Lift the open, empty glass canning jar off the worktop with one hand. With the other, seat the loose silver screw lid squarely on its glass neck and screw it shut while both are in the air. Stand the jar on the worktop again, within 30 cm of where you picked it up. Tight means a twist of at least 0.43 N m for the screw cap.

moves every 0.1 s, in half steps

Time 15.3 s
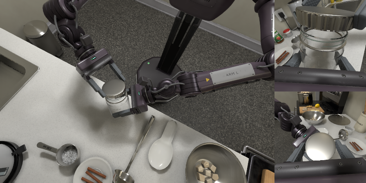C568 R483612297564539434433485427082e458598416 L481636289409538481495535594085e617589314

L504496502500500500500
hold
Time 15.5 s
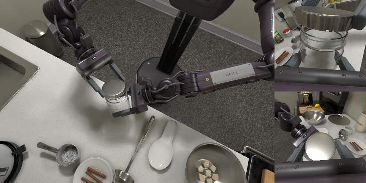C568 R483612297564539434433485427082e458598416 L481636289410538481495535594085e617589314

hold
R506502501500502500500
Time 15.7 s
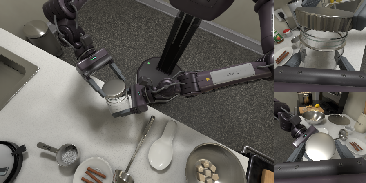C568 R483612297564539434434485427082e458598416 L481636289410538481495535594085e617588314

R507506499502504499500
R507506499502510496500
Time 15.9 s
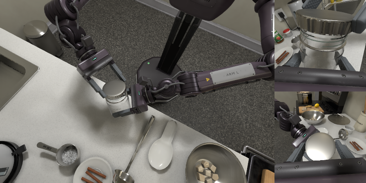C568 R484613297563539433432486428082e459598416 L481636289410538481495535594085e617588314

R506504498502518493500
R504504499504524492500
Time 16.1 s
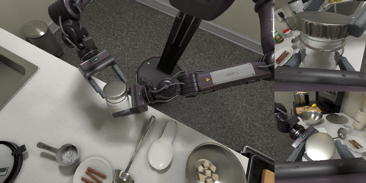C568 R484614297560538429427488432082e459601418 L481636289410538481495535594085e617588314

R502504499505528491500
R502504499504530489500
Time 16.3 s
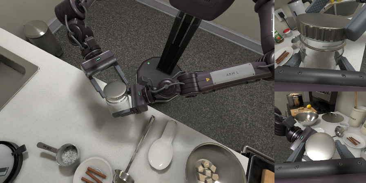C568 R484614296553537424420492440082e459604422 L481636289410538481495535594085e617589314

R503504500504530489500
R504504499505526491500
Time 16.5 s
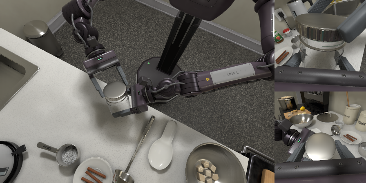C568 R484614296546536419414496450082e460607425 L481636289410538481495535594085e617588314

R504506499505524491500
R504508499505524491500
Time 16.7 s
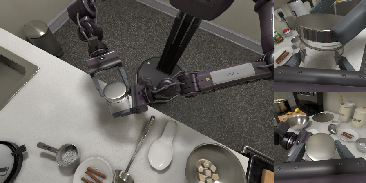C568 R484615296539536415409500458082e461609427 L481636289410538481495535594085e617588314

R504510499504522492500
R506506501504518492500
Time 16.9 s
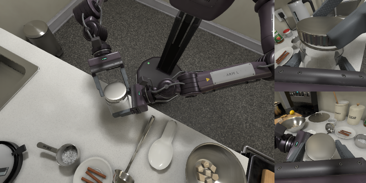C568 R484616295532536413406503466082e462611429 L481636289409538481495535594085e617588314

R504504502503514495500
R504502502502508496500
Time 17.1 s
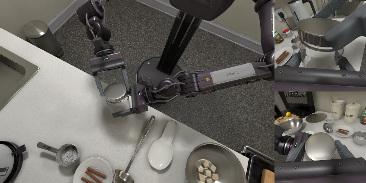C568 R484616295528536411404506472082e462612429 L481636289409538481495535594085e617589314

hold
hold
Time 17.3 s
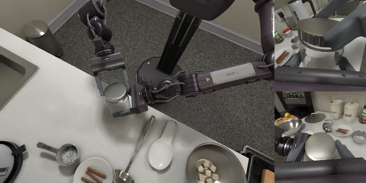C568 R484616295527536411404507473082e463613430 L481636289410538481495535594085e617589314

R504500502501500502517
hold
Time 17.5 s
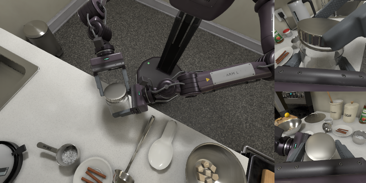C568 R484616295527537411404506473082e463612430 L481636289409538481495535594085e617589314

hold
R504500502502498499500
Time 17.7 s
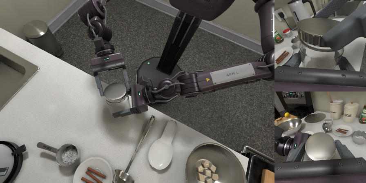C568 R484617295527537411404506473090e463612430 L481636289409538481495535594085e617589314

hold
hold
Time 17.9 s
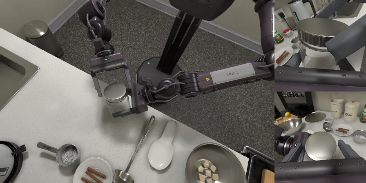C568 R484617295528537411404507473099e463612429 L481636289409538481494535594085e617588314

hold
R504496502505494506500
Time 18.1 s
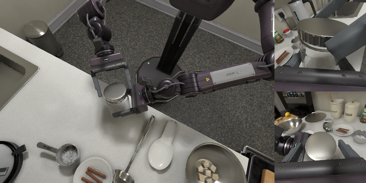C568 R484617295528538412404507472099e463612429 L481636289410538481495535594085e617589314

R504494502513484513500
R504496502526472522500
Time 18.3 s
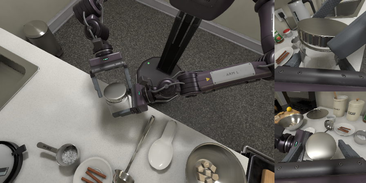C568 R484616295532545417406503465099e461609426 L481636289410538481495535594085e617589314

R504502502538464533500
R504502502543458542500
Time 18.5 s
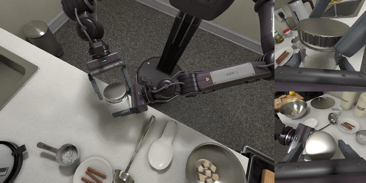C568 R484617295536562430413496451099e460601417 L481636289410538481495535594085e617589314

R505504503542456548500
R505500506536462550500e527394397
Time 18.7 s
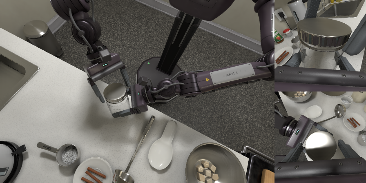C568 R484618295534578447424490436099e461590404 L481636289410538481495534594085e617589314

R504498507531468550500e530388418
R501498507524474542500e530396439
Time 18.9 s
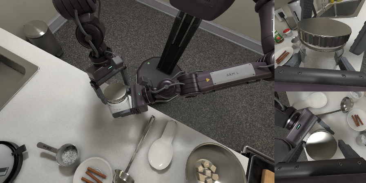C568 R485618295524588459434484426099e464578396 L481636289409538481495535594085e617588314

R497498505517482533460e531420459
R497500505511490519460
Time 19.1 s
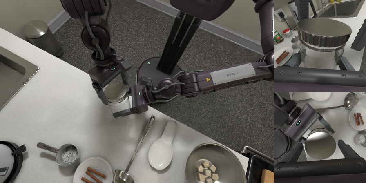C568 R484618296517592466440481422099e466569392 L481636289409538481495535594085e617589314

R500498503504496507460
hold
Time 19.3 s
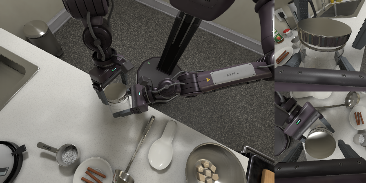C568 R484618296515593467441481421099e467567391 L481636289410538481495535594085e617589314

hold
hold
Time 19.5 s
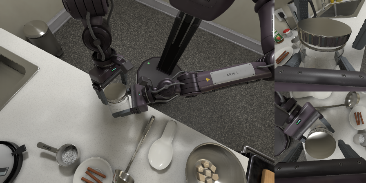C568 R484618296515593466441481421092e467567391 L481636289410538481495535594085e617589314

hold
R503498503500500500460
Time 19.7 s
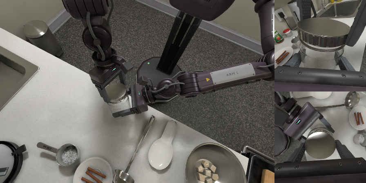C568 R484618296515593466441481421081e467567391 L481636289410538481495535594085e617589314

R503498503500500500490
R503498503500500500490
R503498503500500500490
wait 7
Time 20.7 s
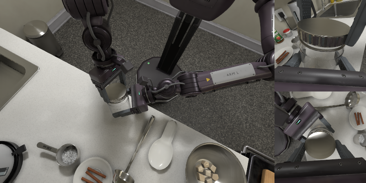C568 R484618296516593466441481421081e467567391 L481636289410538481495534594085e617588314

R502500506
hold
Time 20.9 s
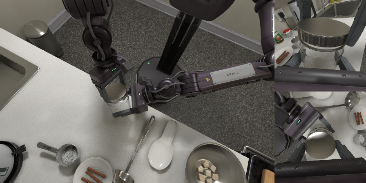C568 R484618296516593466441481421081e467567391 L481636289410538481495535594085e617589314

hold
hold
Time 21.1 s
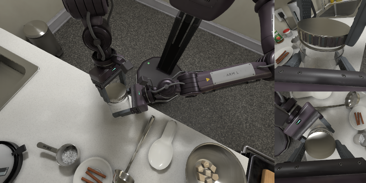C568 R484618296516593466441481421081e467568391 L481636289410538481495535594085e617589314

R503500503503516495500
R503502503506542485500
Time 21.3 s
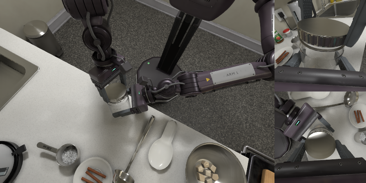C568 R484618296516593466434484427081e467568391 L481636289410538481495535594085e617589314

R503504503509562477500
R504506502514576473500
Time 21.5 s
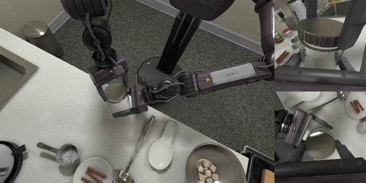C568 R484618296516593466421491440081e467569391 L481636289410538481495535594085e617588314

R504506502514582470500
R503504503514584470500
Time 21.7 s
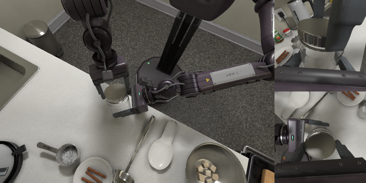C568 R484619296516593466404507475081e467569391 L481636289410538481495535594085e617589314

R503502503516586469500
R504502505516584469500
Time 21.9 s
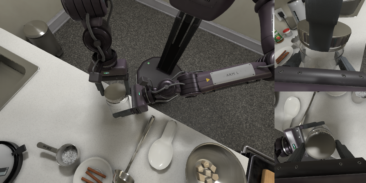C568 R484619296515593466402519507081e468569391 L481636289410538481495535594085e617589314

R504504505514584470500
R504504505513584469500
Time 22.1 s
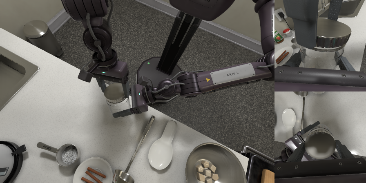C568 R484619296515593466412528538081e467569391 L481636289410538481495535594085e617589314

R504502505514584467500
R504502505514584467500
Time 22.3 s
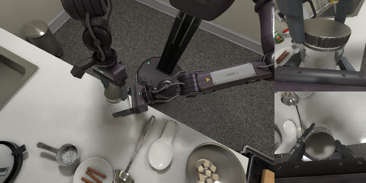C568 R483619296515593466433535565081e467569391 L481636289410538481495535594085e617588314

R505502503516584469500
R505502503514584467500
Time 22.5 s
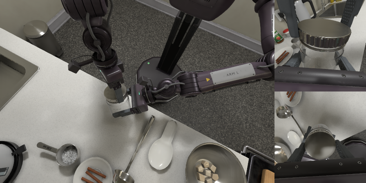C568 R483619296515593466461537584081e467569391 L481636289410538481495535594085e617588314

R505502503514584467500
R504500505514584467500
